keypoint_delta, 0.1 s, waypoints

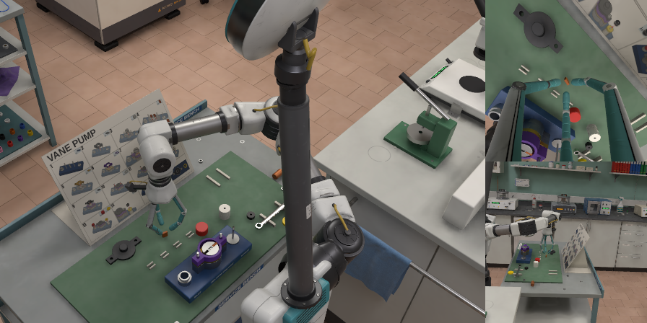R -166 1318 1010, 0 100 0, 50 0 86, 26, tips 0 -19 199, 17 10 200, -16 10 200. Camera 1375, 3 72 70, 100 -5 0

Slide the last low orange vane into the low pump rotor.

R501501499502500504497500496t500501500i500500500m500500500
